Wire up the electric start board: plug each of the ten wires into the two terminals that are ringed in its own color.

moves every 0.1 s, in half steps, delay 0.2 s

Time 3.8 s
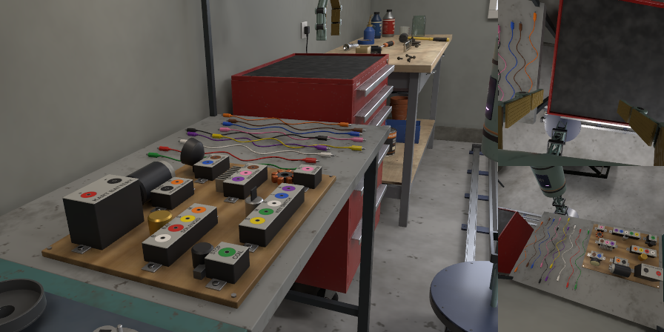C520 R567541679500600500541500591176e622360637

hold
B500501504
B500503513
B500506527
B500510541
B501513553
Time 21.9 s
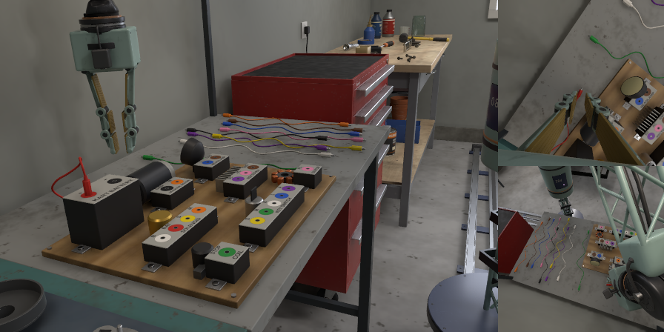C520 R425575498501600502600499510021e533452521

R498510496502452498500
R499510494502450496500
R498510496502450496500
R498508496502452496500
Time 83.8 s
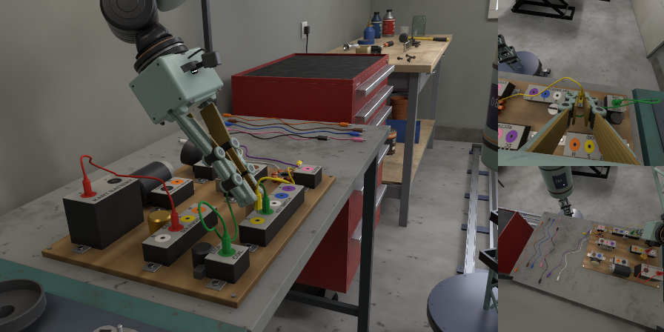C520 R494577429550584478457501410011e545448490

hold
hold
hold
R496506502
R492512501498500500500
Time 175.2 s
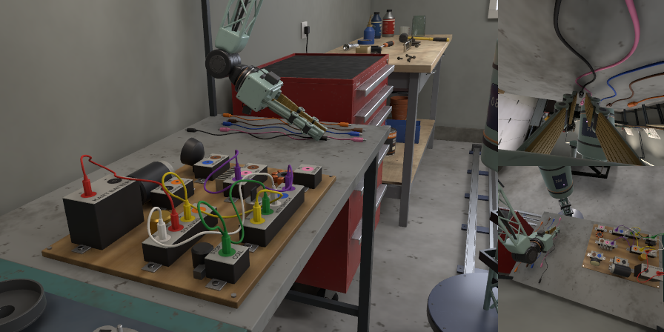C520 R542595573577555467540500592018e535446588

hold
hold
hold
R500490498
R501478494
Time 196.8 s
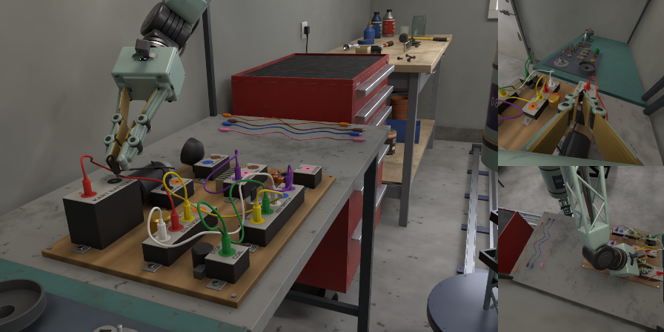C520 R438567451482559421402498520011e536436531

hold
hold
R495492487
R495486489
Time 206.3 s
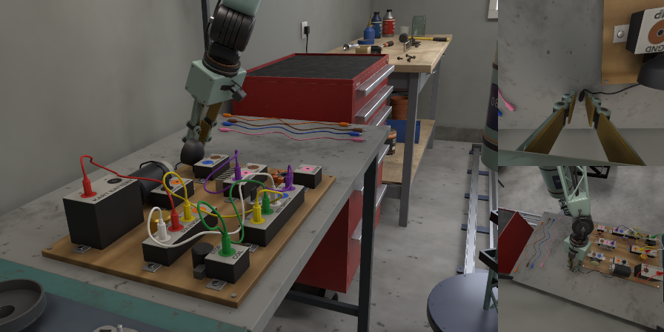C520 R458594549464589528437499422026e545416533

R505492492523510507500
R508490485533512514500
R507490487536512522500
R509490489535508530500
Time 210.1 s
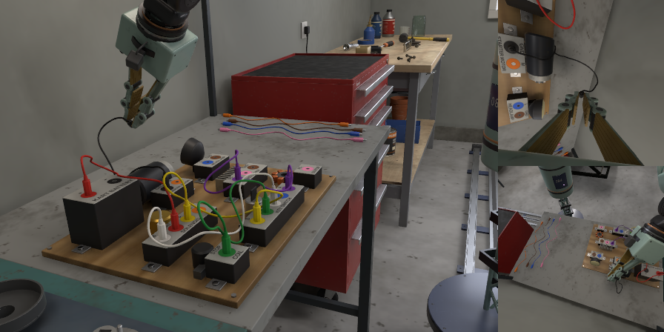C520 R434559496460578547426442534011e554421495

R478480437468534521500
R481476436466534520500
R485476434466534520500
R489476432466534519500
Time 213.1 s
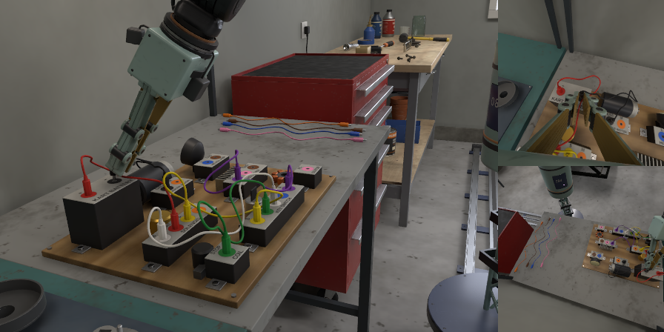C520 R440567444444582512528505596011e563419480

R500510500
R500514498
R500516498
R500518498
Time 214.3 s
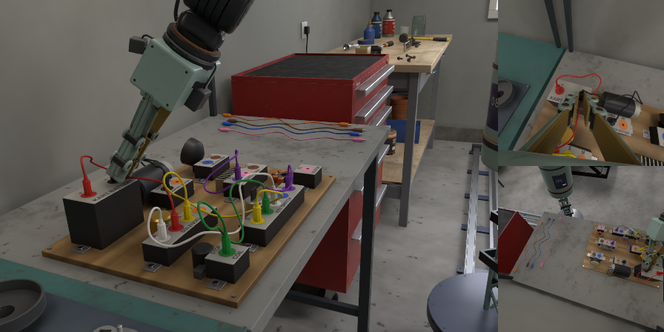C520 R440570444443581513528504596011e562422478

hold
hold
R500502500498500498510
R498500498
hold
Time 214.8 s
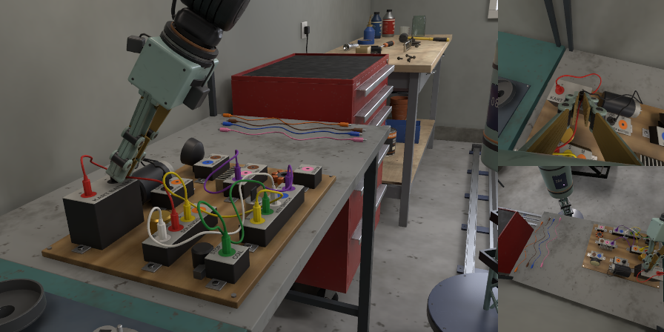C520 R440570444444582512528505596011e562421479

R500500500
hold
hold
hold
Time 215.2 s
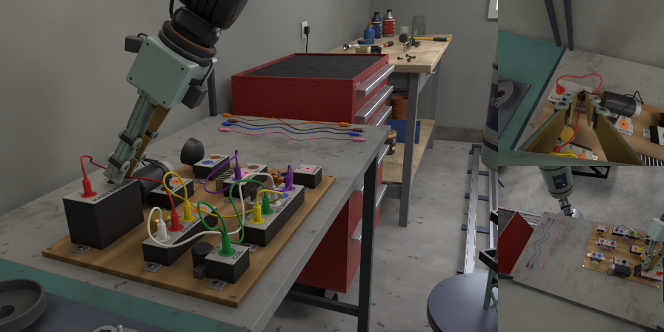C520 R440570444445583512528505596021e562421479

hold
R506490499
R512478497
R525456495
R539440496502500500500
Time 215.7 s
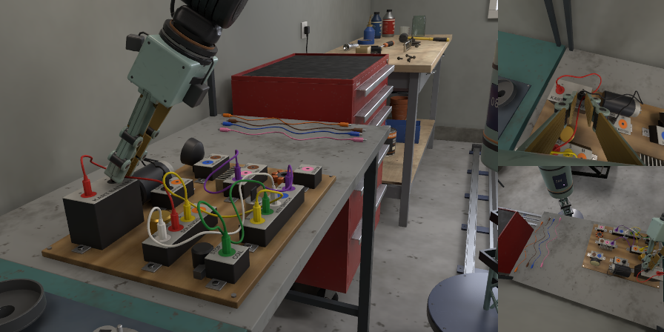C520 R441569444445583512528505596021e562421479

R559428510507504495500
R577430530511508487500
R588450560516510480500
R592472580519512474500
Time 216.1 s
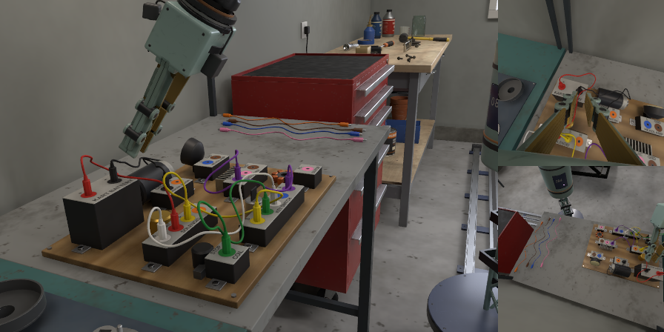C520 R450556445446583514529503596021e569409480

R589494594519514468500
R586506600520516464500
R584514601518516462500
R582516603517516458500
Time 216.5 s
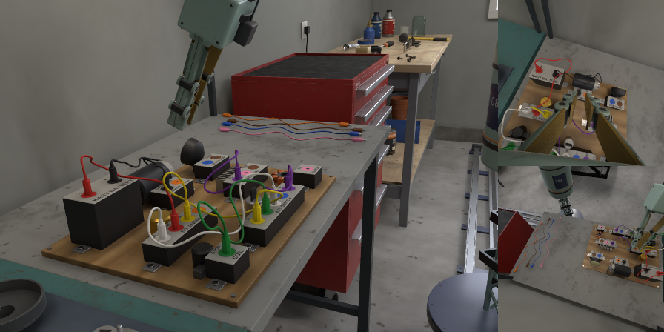C520 R469551461461588527535487593021e575398484

R582520603513516453500
R582524603509514451500
R582526603503514450500
R580526603499514450500
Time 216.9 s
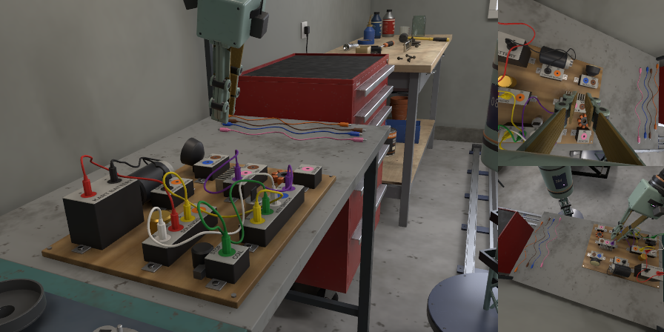C520 R486554482489592537537469588021e573396491

R578526603495514449500
R578526603491512449500
R577528605487512450500
R575528605481514452500
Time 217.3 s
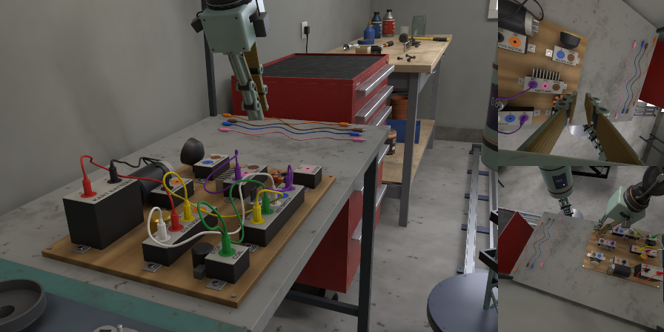C520 R502559503521591535532460586021e564399503

R578528603477514455500
R578530603474512459500
R578532601472512461500
R574532600470514465500
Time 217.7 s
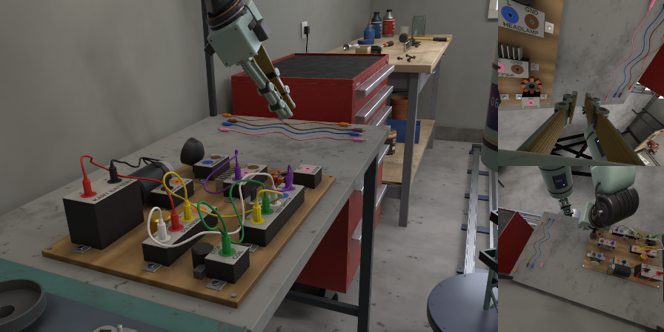C520 R518565524550584520527463589021e554405522

R576534601469514469500
R576534599467514472500
R576538597466514476500
R574540596468514479500
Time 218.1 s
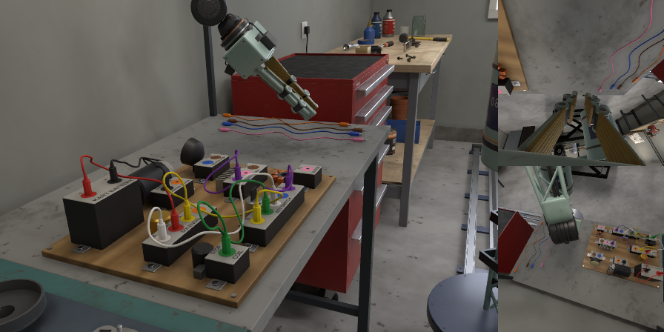C520 R534571545569573497528477593021e545413546

R573542586472512483500
R567542573475510487500
R553538552481508492500
R539532532488504495500
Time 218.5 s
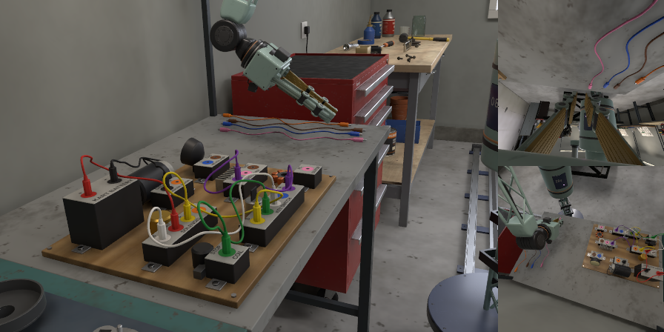C520 R549580563576559475535495593021e540424574

R523526512494500497500
R514518501
R506510497502498500500
R502504498
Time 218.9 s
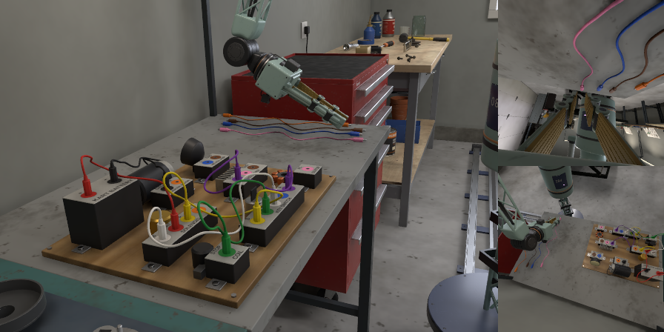C520 R557586569577554466539502592021e539433587

hold
hold
hold
hold
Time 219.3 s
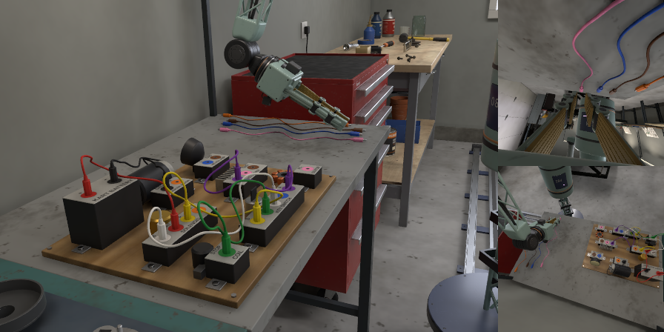C520 R557587569577554468538501593021e539433587

hold
R506504497
R515508492500498500500
R528516487500496500500
R534524483500494498500
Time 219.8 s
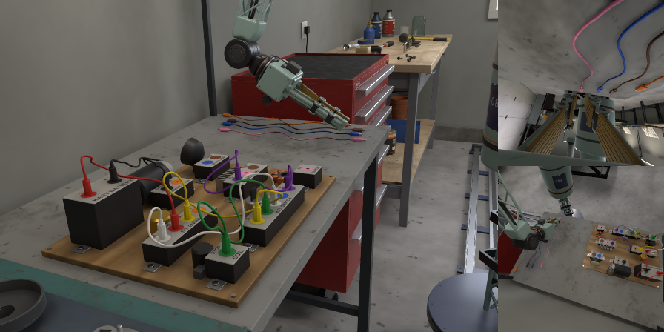C520 R558587569577554468538501593021e539433586

R530526485
R521526490502498500500
R515520496
R508514497
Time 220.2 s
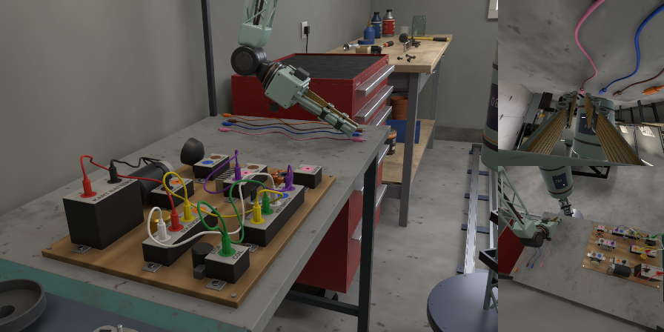C520 R563592566579554470535501594021e537436583

R502508498
R502502498
hold
R500500500
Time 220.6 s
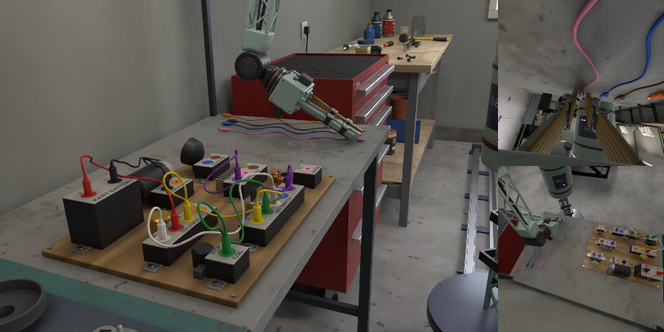C520 R566595565579554471535500594021e536438583

hold
R500500500500500500478
hold
hold
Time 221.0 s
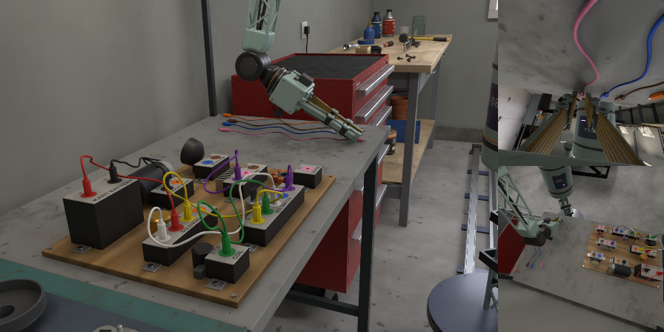C520 R566595565579554471535500594021e536437583

hold
hold
hold
hold
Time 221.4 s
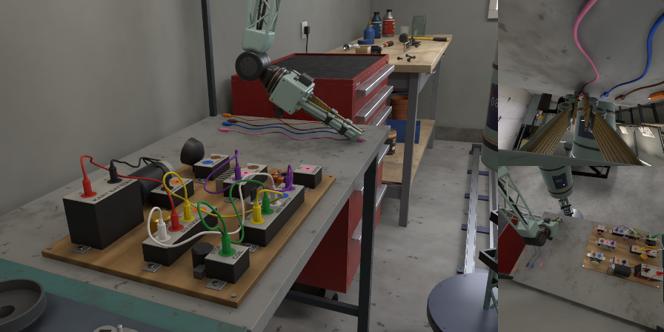C520 R566595565579554471535500594011e536437583

hold
R500490500
R498476498
R492454483507504507500
R482440464515508514500
R470434443522514522500
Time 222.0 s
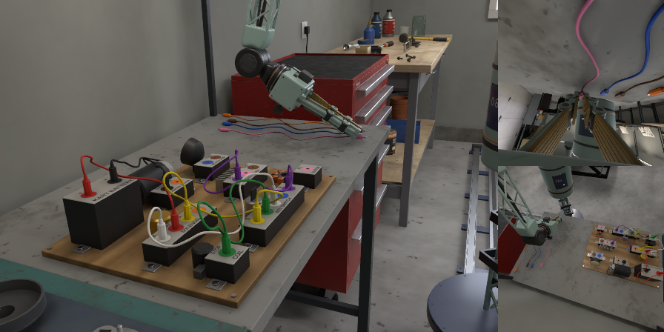C520 R566592565578555471535500594011e537435583

R461440430527518529500
R458448421531520531500
R460454417531520533500
R462462418531520533500
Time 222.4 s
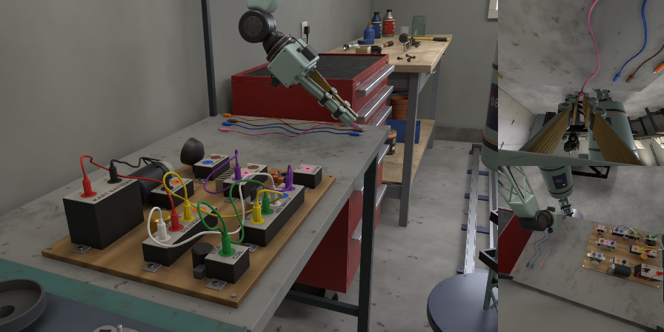C520 R559579552565572475545491589011e546412571

R464464420531520533500
R464468422531522533500
R466472422530520535500
R470476424529518533500
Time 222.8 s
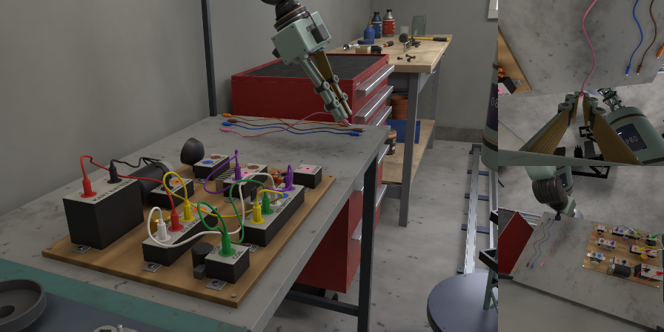C520 R551571535543589487560483578011e561390551

R473480431527516529500
R473482437525516527500
R474486441522516524500
R476488443522514522500
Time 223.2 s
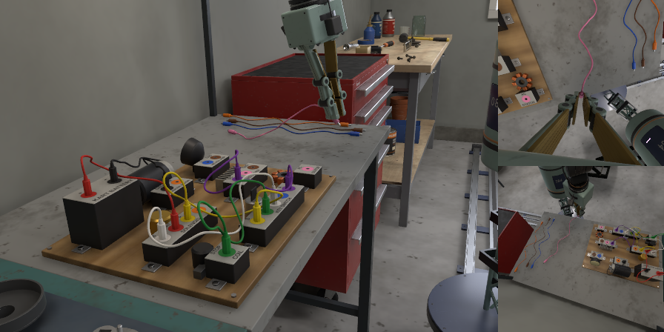C520 R545567520521598502574483566011e574378531

R476490443522512522500
R476490441522512522500
R476490439522514524500
R473494437522514524500
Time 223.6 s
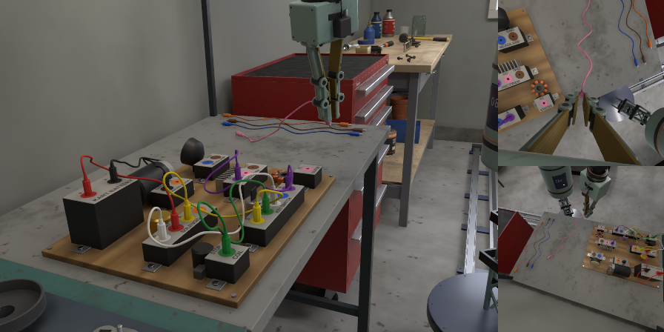C520 R540564508507598516582485555011e582375515

R469498430523514527500
R466502426525514527500
R464518422527516529500
R464536422529516529500
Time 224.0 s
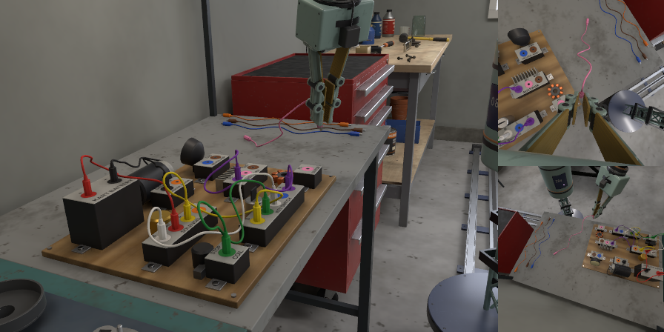C520 R534563494493595532589492544011e587378498

R474552443524512525500
R487554470514506518500
R497544494505502511500
R502530502
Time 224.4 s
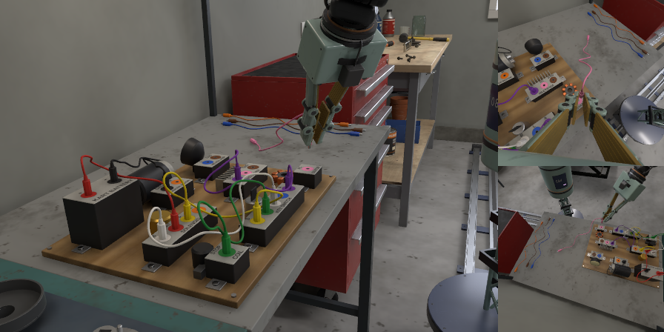C520 R528570480482585550594500534011e586393475

R502516502
R502508502
hold
hold
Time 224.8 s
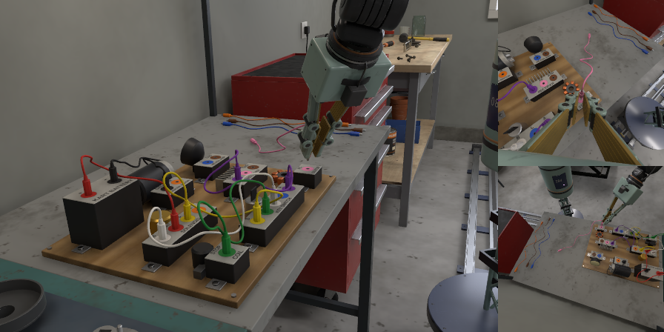C520 R528576480480584551594503533011e585399470

hold
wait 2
R500512496502500500500
R501522494
R500522498
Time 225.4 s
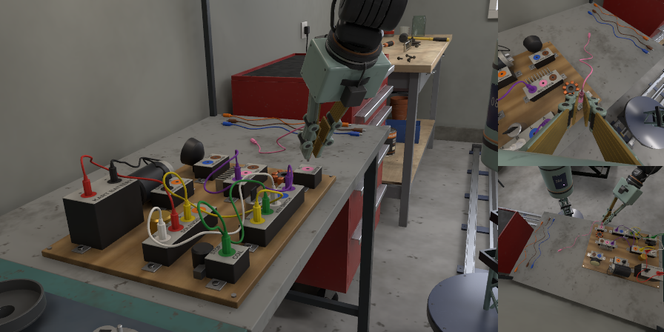C520 R528576480480584551594503533011e584399470

R500512502
R498506504
R498508504
R500508502
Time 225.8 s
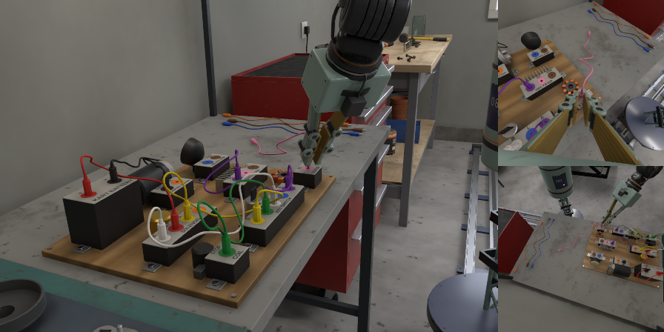C520 R528580480480583551594502533011e583403468

R500510500
R500516500
R500518502
R500520502
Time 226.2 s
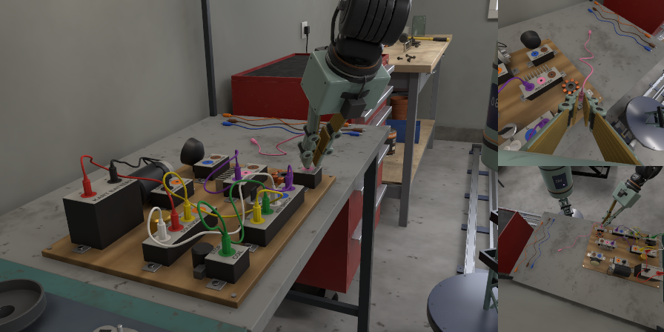C520 R528581480480583552594502533011e583403468

R500522502
R498524502498500500500
R498522502
hold
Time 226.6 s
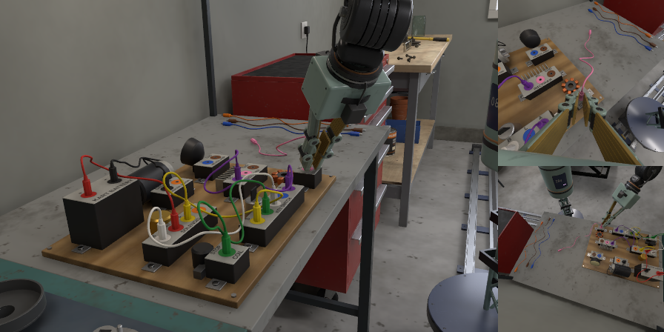C520 R528583480479582553594502533011e582405467

R500520502
R500514502
R500508502
R500506502
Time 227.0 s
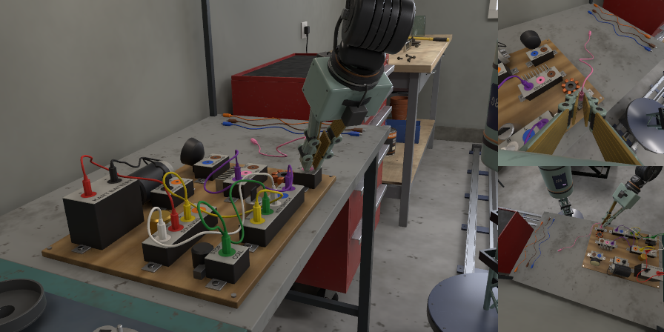C520 R528583480479582553594503533011e582406466

hold
hold
R500504500498500498511
R500502500
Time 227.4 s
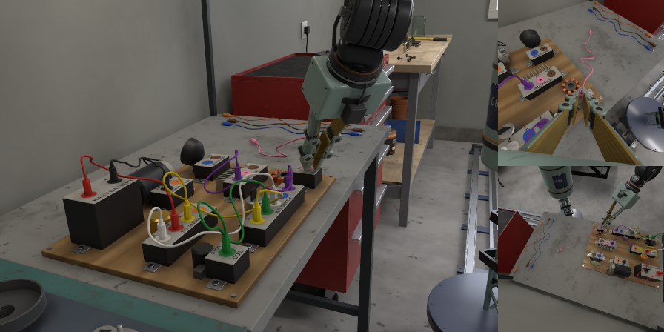C520 R528583480479583552594503533011e582405467

R500500500
hold
hold
hold
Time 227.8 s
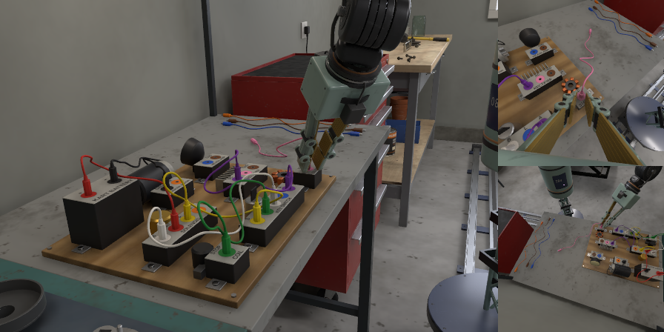C520 R528583480480583552594502533022e582405467

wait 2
R501490494
R503476488
R508452479
R511434473502498500500
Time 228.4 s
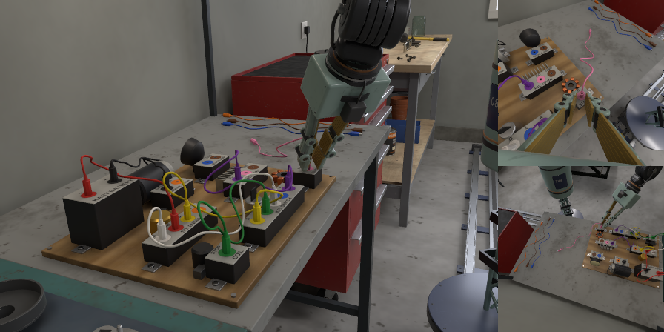C520 R528581479480583551594502533022e582404467

R510424481507486493500
R504428498514470481500
R491450525517462476500
R485474547519460474500
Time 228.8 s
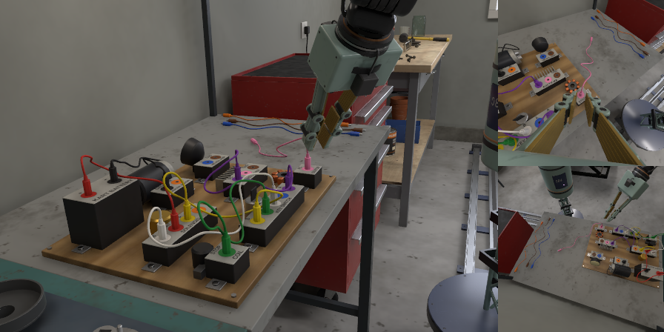C520 R530568475479583552592498540022e589396468

R482492558521460472500
R480500558521460472500
R482504552521460472500
R483506550521460472500
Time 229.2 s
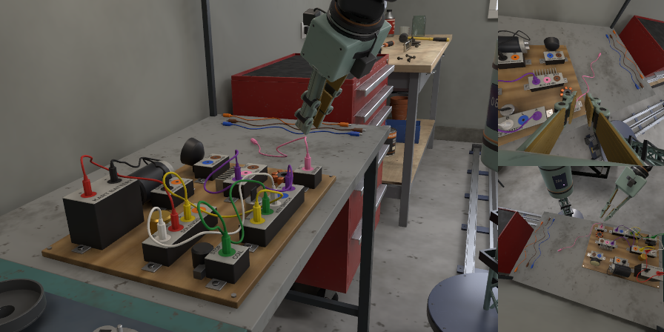C520 R527562484479580556574475563022e589391473

R483508548521460472500
R483506548519460474500
R485506549519462472500
R485506547519462472500
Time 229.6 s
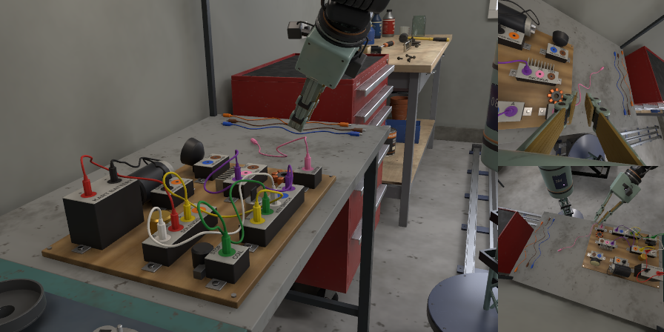C520 R523564495478576561545453576022e585394476

R485510545519462470500
R487510545521464470500
R485510545521464470500
R483510542519464470500
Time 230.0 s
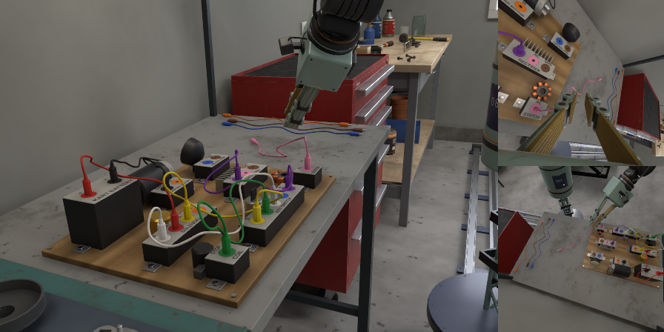C520 R520565504477573564511437577022e581396479

R485508543519464470500
R485508545519464468500
R485510545519464468500
R485510545519464468500
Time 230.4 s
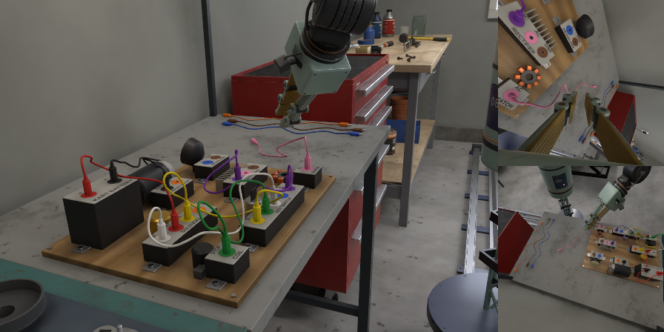C520 R517567514476570568476428565022e576399481

R487512543519466468500
R485512545519466468500
R485512545520466466500
R485512545520466466500
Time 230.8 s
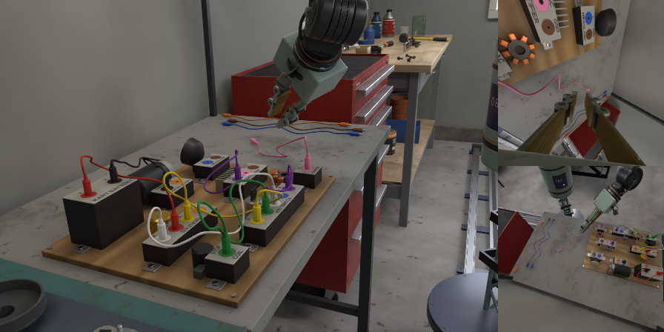C520 R514570523475566571444430545022e571403484

R485514545520466466500
R485514547520466466500
R485514547520468466500
R483516548520468466500
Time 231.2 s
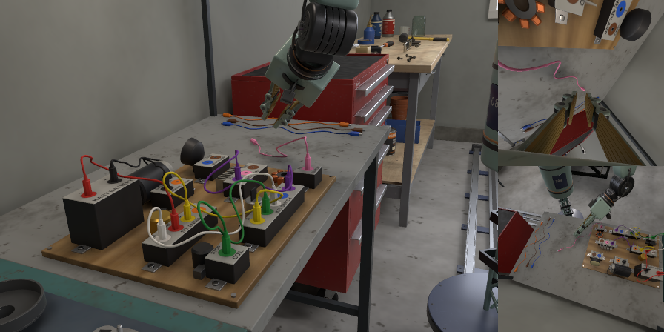C520 R511572533474563573419444519022e566407488

R483520548520468466500
R483522548520468464500
R482524552522470464500
R482530552522470464500
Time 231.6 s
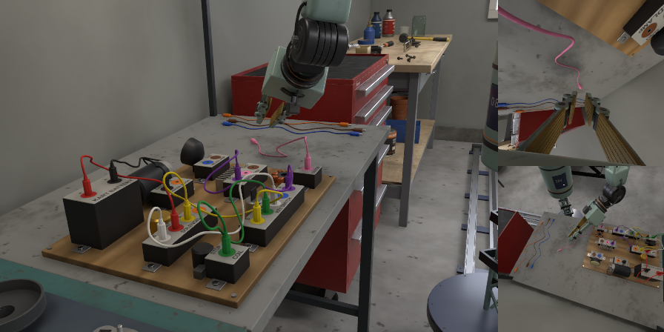C520 R507576543473560576406466493022e560412493

R485532549518472468500
R487534543515476473500
R489528529510484485500
R492520515505492494500
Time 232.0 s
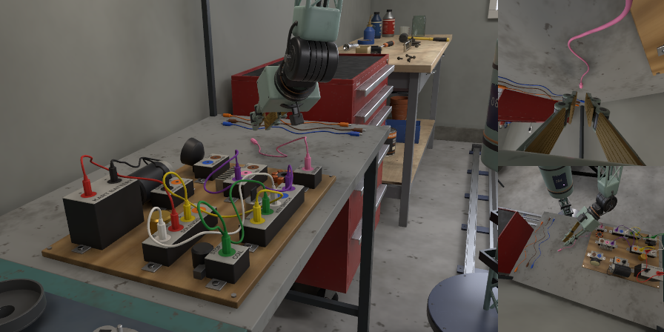C520 R504582553472556578405494470022e554419498

R497510506
R500506504
hold
hold
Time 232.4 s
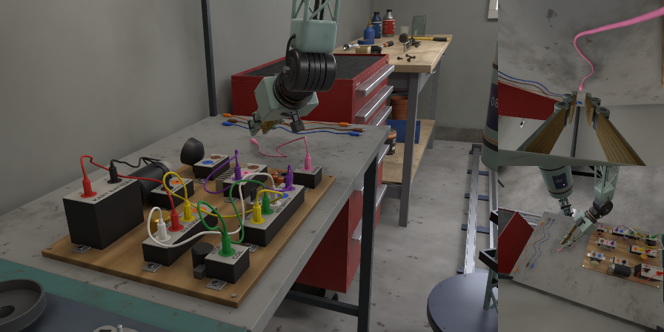C520 R502586557470555578406499465022e550424500

hold
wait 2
R497504506
R495510514
R491520527502500500500
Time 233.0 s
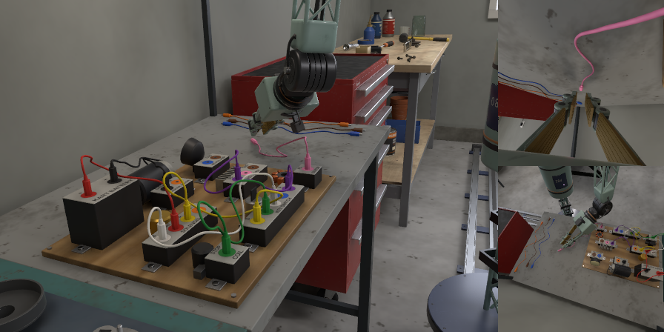C520 R502586557470555578406499465022e550424500

R488528535
R488532533
R492528523
R495520514
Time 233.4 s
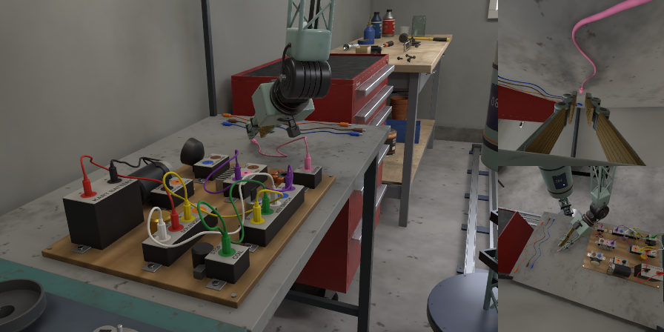C520 R500591563471554579406500465022e547428503

R497514508
R498508504
hold
hold
